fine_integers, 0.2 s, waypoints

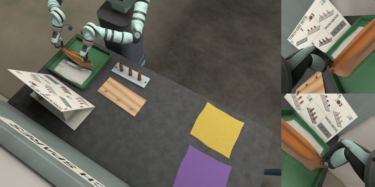R 594 -113 130, 0 0 -100, 100 -3 0, 0, tips 13 23 105, 17 35 103, 3 36 104. L 589 101 129, 1 0 -100, -100 3 -1, 0, tips 9 -39 102, 18 -44 105, 3 -51 104. Base. Camera 1015 725 1028, -38 -19 -91, -48 88 2
59384,-11305,13014,22566,21852,76,0,1347,2297,10489,1727,3487,10272,342,3562,10399,58884,10108,12929,-21861,22552,-108,0,914,-3881,10209,1780,-4389,10540,345,-5081,10416,0,0,0

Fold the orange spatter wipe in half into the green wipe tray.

58375,-11316,11747,22435,21727,384,0,1536,5241,9344,1500,2232,9495,455,2982,9981,57841,10189,11763,-21720,22410,-386,0,1521,-5863,9196,1616,-2571,9628,394,-4372,10104,-3,7,0
